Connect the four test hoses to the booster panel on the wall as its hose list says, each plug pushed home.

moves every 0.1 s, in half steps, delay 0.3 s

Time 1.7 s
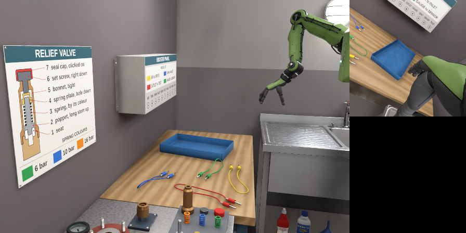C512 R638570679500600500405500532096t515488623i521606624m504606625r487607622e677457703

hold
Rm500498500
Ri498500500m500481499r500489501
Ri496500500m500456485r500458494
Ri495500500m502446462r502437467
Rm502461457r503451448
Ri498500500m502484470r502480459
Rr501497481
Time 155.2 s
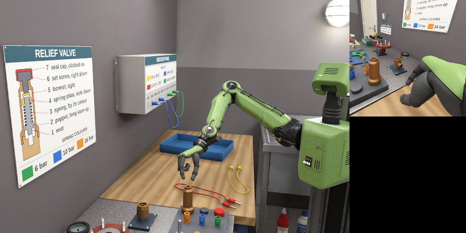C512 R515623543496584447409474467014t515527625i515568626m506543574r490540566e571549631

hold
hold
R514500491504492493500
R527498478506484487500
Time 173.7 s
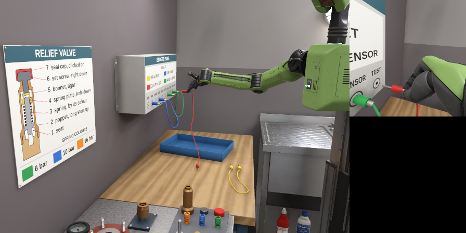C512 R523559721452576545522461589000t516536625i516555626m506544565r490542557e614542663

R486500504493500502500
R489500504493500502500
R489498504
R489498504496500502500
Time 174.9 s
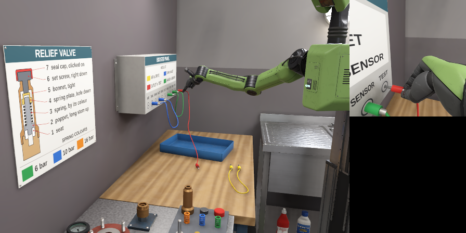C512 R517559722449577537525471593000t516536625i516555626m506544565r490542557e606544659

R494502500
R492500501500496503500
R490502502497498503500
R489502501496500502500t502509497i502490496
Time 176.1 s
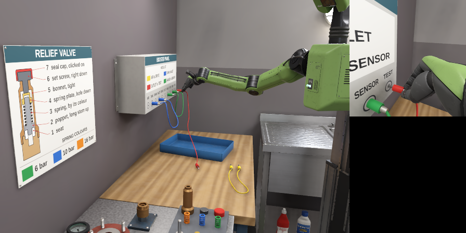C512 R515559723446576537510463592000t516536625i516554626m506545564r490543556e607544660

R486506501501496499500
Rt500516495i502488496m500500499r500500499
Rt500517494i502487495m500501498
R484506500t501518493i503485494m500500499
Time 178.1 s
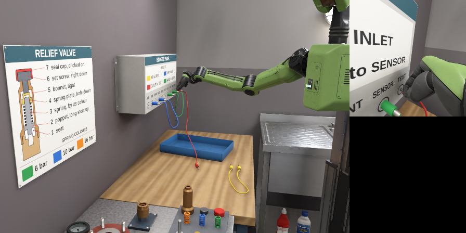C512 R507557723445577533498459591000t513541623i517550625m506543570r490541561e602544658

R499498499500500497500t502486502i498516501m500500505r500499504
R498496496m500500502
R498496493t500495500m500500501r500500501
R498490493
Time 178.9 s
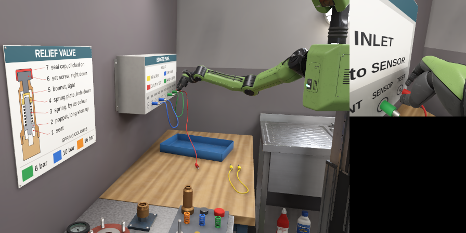C512 R508556723447578534498459591013t515527624i515567626m506543574r490540566e602544658

hold
R499500499
hold
R501496499
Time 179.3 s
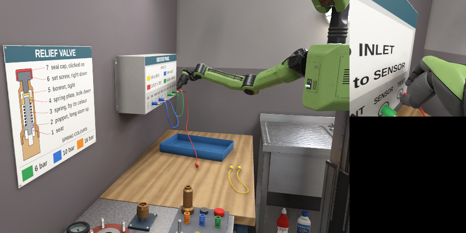C512 R508553722447577535498458591013t515527624i515567626m506543574r490540566e602543658

R505478497504500498500
R512460495510500498500
R515450492511500496500
R514454491510500498500
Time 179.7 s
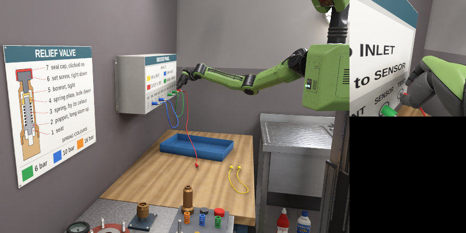C512 R507552722447577535498458591013t515527624i515567626m506543574r490540566e602543658

R507472493
R503490497503500500500
R500500500
hold
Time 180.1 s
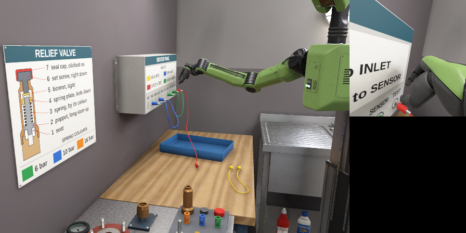C512 R510543721448576540497451587013t515527624i515567626m506543574r490540566e605540661

hold
R501502499i499499500
R506514500t500502500i500496499
R510528501500502497500t501508498i501490497m500500498r500500498
R514544502t500501501i500500499m500501500r500501500
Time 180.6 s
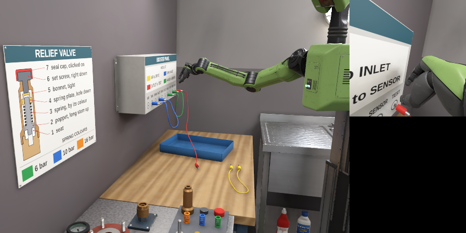C512 R510543721448575541497451587013t515527624i515567626m506543574r490540566e606540661

R516554503t500499501i499503501m500500501r500500501
R513554503499498501500r500500501
R506546505497498503500
R502534507
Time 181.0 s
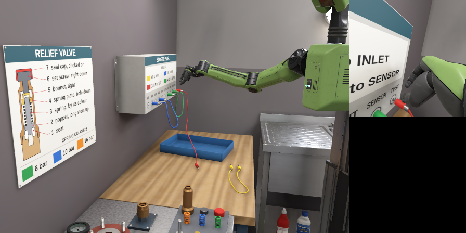C512 R512548721450576541497451587006t515531623i516561624m506543573r490540565e608541662

R501526508497500500500
R502514507
hold
hold
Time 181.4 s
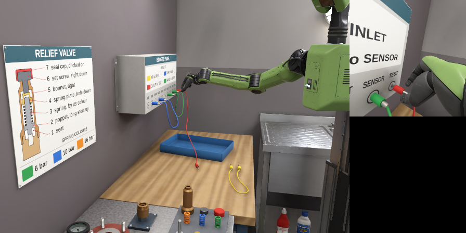C512 R514558722448576539497452588011t515528625i515565626m506543575r490540566e612542662

hold
Rt500506500i501494500
R499498499
Rt500506500i501494500
Rt500505500i501494500
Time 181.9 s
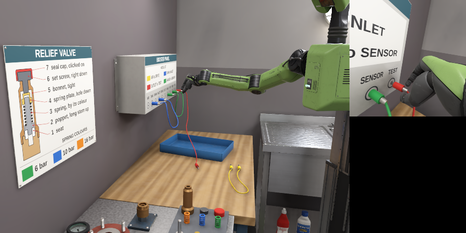C512 R514559723448576539497453588011t515528625i515565626m506543575r490540566e612543662

Rt500505500i500499500
R500500500501498501500t500506498i501493498m500500499
Rt501517494i502482494m500500497r500500498
R500500500500500500500t503525490i505474489r500500497
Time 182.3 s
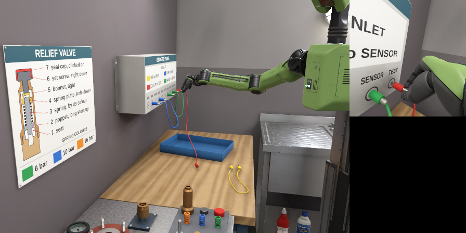C512 R514559723448576539497453588001t515535625i516559626m506543575r490540566e611543662

R499500499i505475489m500500497r500500497
Rt502526489i505475488m500500497r500500497
R496500499t503529487i506472486m500500497r500500497
R493502499497498500500t503531485i506470484m500500497r500500497
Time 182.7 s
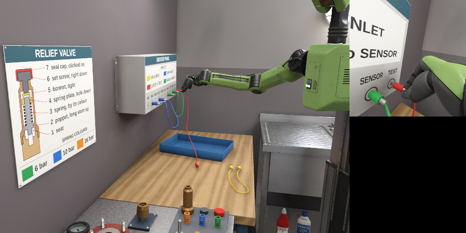C512 R514559723448576539497452588000t516537624i516555625m506543572r490540564e612542663

R487502499m500500497r500501497
R483504498496498502500m500500497r500501497
R482510500494500500500
R479510500494498500500m500500497r500501498
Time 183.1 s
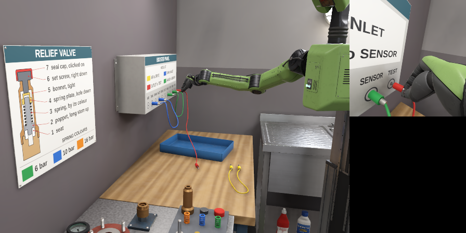C512 R514559723448576539497453588000t517539624i516555625m507543569r490540560e611543662

R476512500
R472512499496496502500
R469514502494496500500m500501499r500501499
R468514503494498500500
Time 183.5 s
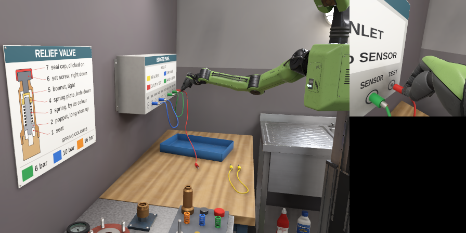C512 R514558723448577537498455589000t517543623i516553625m507544565r490542557e609544661

R471518506494498500500t505524488i505474486m500501499
R477524511t506517492i504480490
R489518512496500499500i503482491m500500501r500500501
R506508511t507520492i503482491
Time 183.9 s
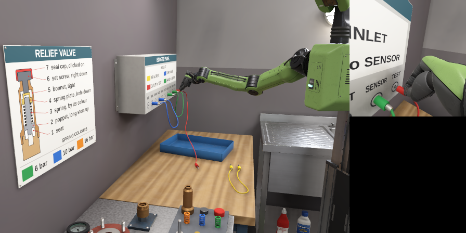C512 R511557722446577535498457590000t512544622i517552625m507544563r490543556e605544659

R511506512t507522491
R508506512500502500500t507523490i504481490
R505508512t507525489i503480489
Rt508526488
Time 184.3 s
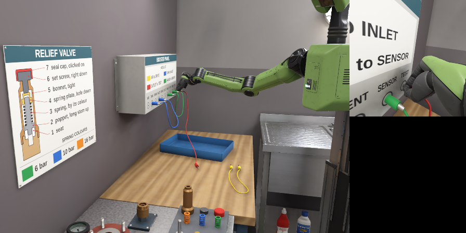C512 R506559722446578532497459591000t511542623i518548623m507545564r490543556e602545657

R500502506500500500500t508527487i504480488m500500499 B500500500
Ri504479487
Rt509528487r500500499
hold
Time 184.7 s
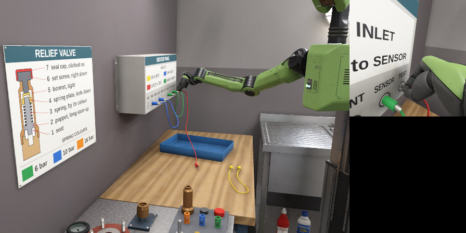C512 R507559722445577533497459591000t510542623i518546623m507545564r490543557e603545658

hold
R503502505t509527487
Rt508521490i503484491m500500501r500500501
Rt507504497i500501498m500499505r500499505
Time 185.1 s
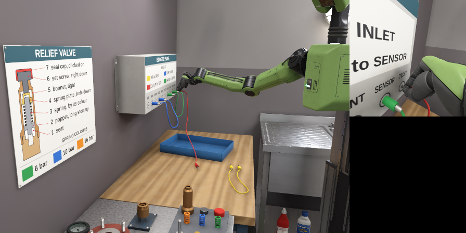C512 R507559722445577533497459591000t509543623i518546623m507545563r490543556e603545658

R503502505t506488501i498517502m500500506r500498508
Rt505485502i497520503m500498508r500500506
R503502505t504487502i497520504m500498505r500499505
R503494505i497520504m500499503
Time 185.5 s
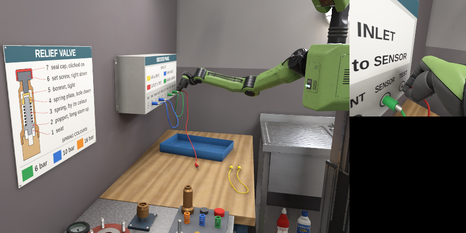C512 R507559722445577533497459591000t509542622i518547623m507544565r490543558e603545658

R504488504500504497500i497521503m500501502
R503482503i497520503
R500480494500502497500i499503500
Ri500495500
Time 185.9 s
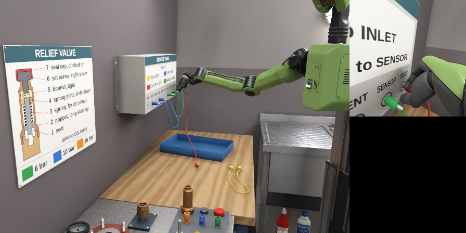C512 R507558721445577533497459591007t515527624i517557623m507542573r490541565e603545658

R501492493i501493499
Ri501495500
hold
hold
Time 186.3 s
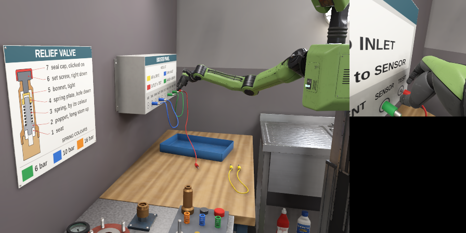C512 R507555721447578534498459591016t515526624i514572626m507543574r490541566e602544658

R500500500
R507498498503500500500t500502500i500496499
R518494497510498498500t501511498i501488497m500500498r500500499
R530500500513498498500t500503499i500496499m499500500r500499500
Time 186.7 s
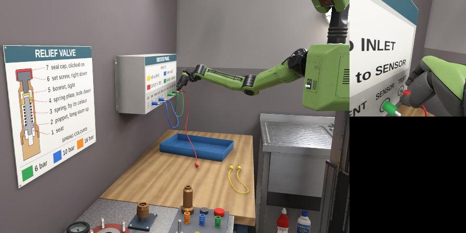C512 R507555721447578534498459591014t515526624i515567626m507543574r490541566e602544658

R534516504510500498500t501511497i502490497m500500498r500500498
R526526507505500497500t499495501i499506501m500500501r500500501
R513528509501500499500i499507502
R503522508
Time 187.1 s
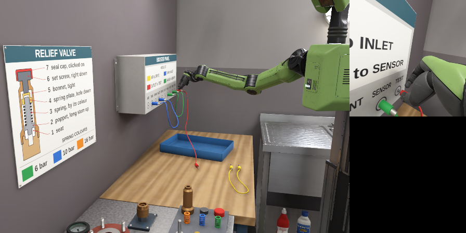C512 R511554721448576538497454589003t516533623i516559624m506543573r490540565e607543661

hold
hold
R500498500500500500500
hold
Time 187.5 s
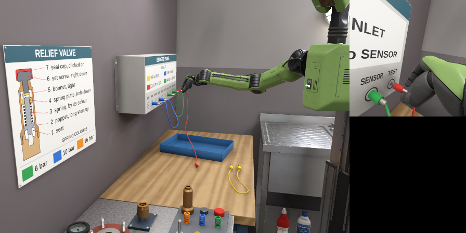C512 R514559723448576539497452588010t515529624i515565625m507543574r490540566e612542663

R500500500t500505500i500495500
hold
Ri500494500
Rt500504500i500494500
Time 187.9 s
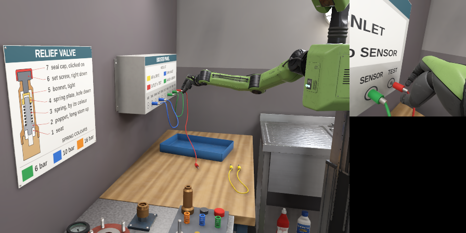C512 R514560723448576539496452588011t515528624i515565625m507543574r490540566e612543662

Ri501494500
R500500500t500504500i500499499
Rt501505499i502492498
Rt502514495i503484494m500500497r500500497
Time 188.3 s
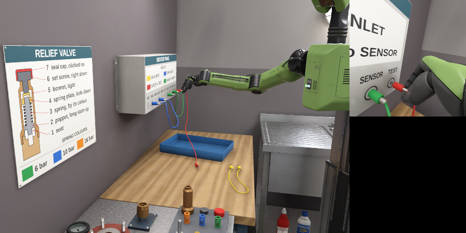C512 R514560723448576539497452588003t515533624i516559626m507543574r490540566e612543662

Rt502521492i504477491
Rt502524490i504475488m500500497r500500497
R496500499t503526488i505473486m500500497r500500497
R493502499497500500500t503529486i506471484m500500497
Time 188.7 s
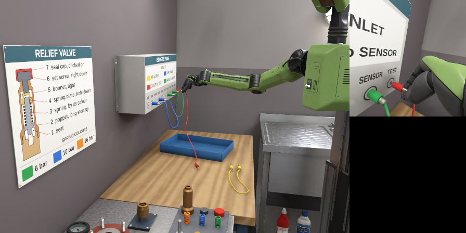C512 R515560723449576539497452588000t515535624i517556626m507543573r490540565e612543662

R487502499t503529487m500500497r500500497
R483504498494500500500m500500497r500501497
R481504497i506471484m500500497
R479506497496498502500m500500497r500501497
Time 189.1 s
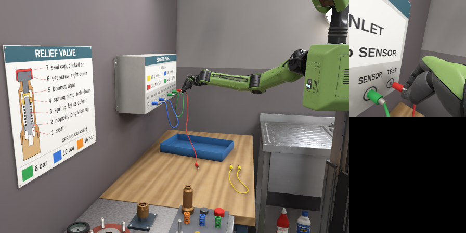C512 R515560724449576539497453588000t516536624i516554625m507544569r490540561e611543662

R473506497496496502500
R470504498496496502500t504530486m500501498r500501498
R469506499496496502500
R466508499496496502500
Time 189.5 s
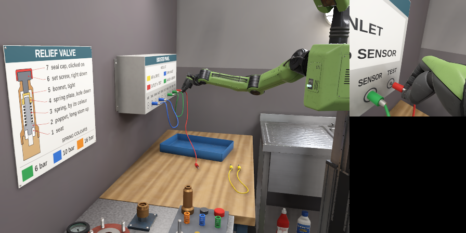C512 R514560724449577537498456590000t515536624i516554625m507544565r490541558e609544661

R463508499496496502500
R467508501496498502500
R473506495496496502500
R473508497
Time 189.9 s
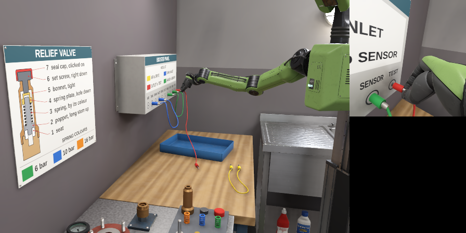C512 R512559724448578535498458591000t515536624i516554625m507545563r490542556e606545659

hold
hold
hold
R489504498506496500500t504527488i505475487r500500501
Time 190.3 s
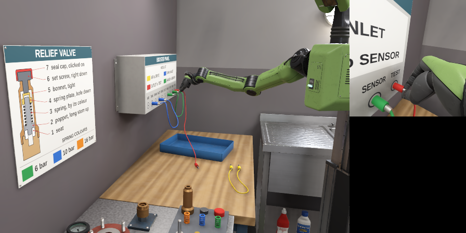C512 R511559724448579534499460592000t515535624i516553625m507545563r490542556e603544658

R499500499510496498500t502513495i502489495m500500503r500499504
R500500500t500497500i499507500m500498506r500497507
R499500499503498500500t500491500i499513500m500499510r500498507
Rt500491501i499514501r500500506
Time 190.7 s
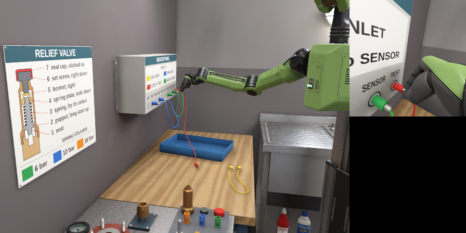C512 R511559724448578535498458591000t515535624i516554625m507545563r490542556e604544658

R497498500i499512501r500500504
R491488495t500498500i499503500r500500502
R487476488497500500500i500499500
R488480489
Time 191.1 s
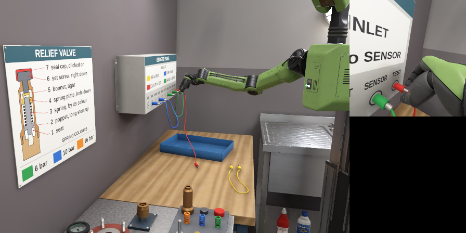C512 R511559724448577537497456590013t515527624i515567625m507544574r490540565e607544660

R495490493
R497498497
R499500499
R499500499
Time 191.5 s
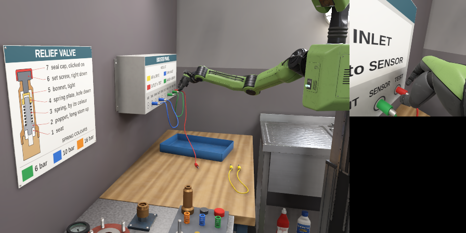C512 R509556723448578536497457590014t515527624i515568625m507544574r490540566e605543659

R501494496
R508468491507500498500
R519442490515500498500
R538446499524498494500
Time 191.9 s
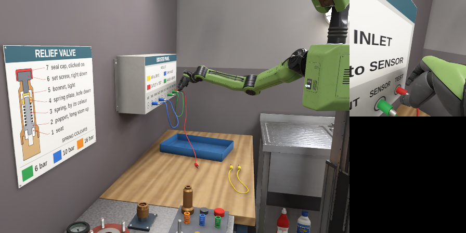C512 R509556723448578535497457590014t515527624i515568625m507544574r490540566e604544659

R550472512531496490500
R550518525528492487500
R543556533519488485500
R535588536509482484500
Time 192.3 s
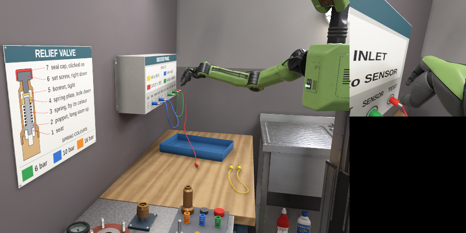C512 R515547722450574545495446584014t515527624i515568625m507544574r490540566e610539663

R532600533502476483500
R531604525493470483500
R532600518488468484500
R533596514483468483500
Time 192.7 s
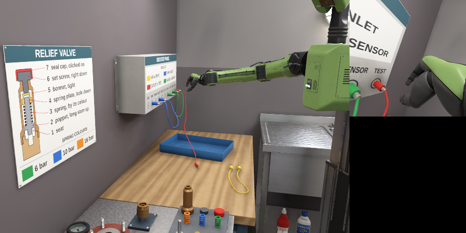C512 R523559729453573549480437575014t515527624i515568625m507544574r490540566e622527670

R539588508482468484500
R541578502482468484500e510502501
R546570496481468483500
R552564490481468483500
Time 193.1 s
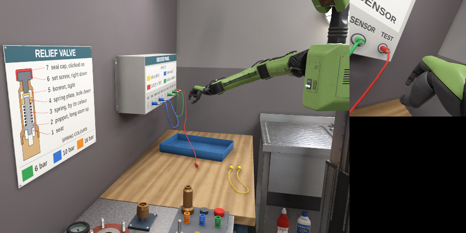C512 R530579732453582531457448573014t515527624i515568625m507544574r490540566e625524671

R556556485482468484500
R564556479482468484500
R571552474481468486500
R576548471481468486500
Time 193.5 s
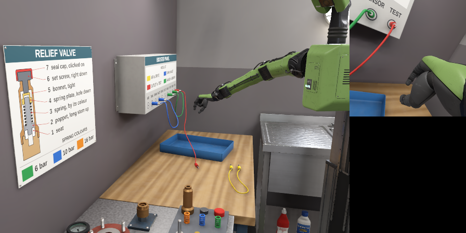C512 R540593730458590509435463567014t515527624i515568625m507544574r490540566e627525671

R581546465481468486500
R587544462481468486500
R591542458481468486500
R588536458482470487500
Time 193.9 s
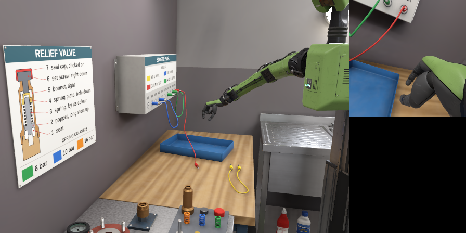C512 R555604724468594489419479554014t515527624i515568625m507544574r490540566e631528671

R584530457485472487500
R571524462487476488500
R558518468488480492500
R536510481493488496500
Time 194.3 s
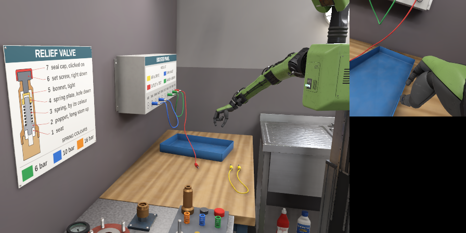C512 R574613716481594471407493537014t515526624i515568625m507544574r490540566e636530671

hold
R501498499
R500498497
hold
